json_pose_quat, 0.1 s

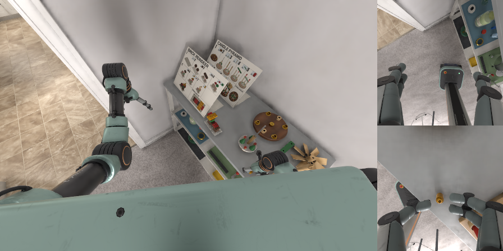R 229 -378 25, 0 0 -100, -12 -99 0, 30, tips 0 -24 130, 12 24 131, -12 23 131. L 577 227 232, 0 0 -100, 0 -100 0, 126, tips 0 75 145, 12 -74 147, -12 -74 147. Base. Camera 117 -7 817, 49 -5 -87, -10 -99 0
{"right": {"position": [0.229, -0.378, 0.025], "rotation": [0.001, -0.998, 0.061, 0.002], "gripper": 0.030, "thumb": [0.000, -0.024, 0.130], "index": [0.012, 0.024, 0.131], "middle": [-0.012, 0.023, 0.131]}, "left": {"position": [0.577, 0.227, 0.232], "rotation": [0.000, 1.000, 0.001, -0.001], "gripper": 0.126, "thumb": [0.000, 0.075, 0.145], "index": [0.012, -0.074, 0.147], "middle": [-0.012, -0.074, 0.147]}, "base": [0.000, 0.000, 0.000]}

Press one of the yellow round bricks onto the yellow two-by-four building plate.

{"right": {"position": [0.230, -0.377, 0.009], "rotation": [0.000, -0.998, 0.061, 0.000], "gripper": 0.027, "thumb": [0.000, -0.024, 0.129], "index": [0.012, 0.022, 0.131], "middle": [-0.012, 0.021, 0.131]}}
